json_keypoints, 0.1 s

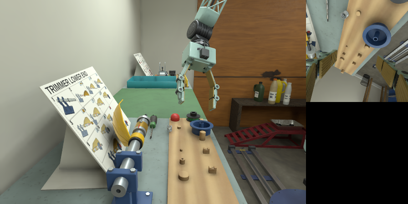R 730 192 141, 7 64 -76, -94 -21 -27, 114. Base. Camera 833 904 347, 9 -96 -28, -100 -9 -1
{"arm": {"points": [721.3, 114.6, 232.3, 792.8, 205.9, 158.6, 667.2, 177.3, 122.7]}, "base": [0.0, 0.0, 0.000]}

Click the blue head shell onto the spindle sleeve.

{"arm": {"points": [695.6, 96.0, 224.9, 782.0, 172.2, 149.2, 649.0, 175.6, 122.4]}, "base": [0.0, -0.1, 0.000]}
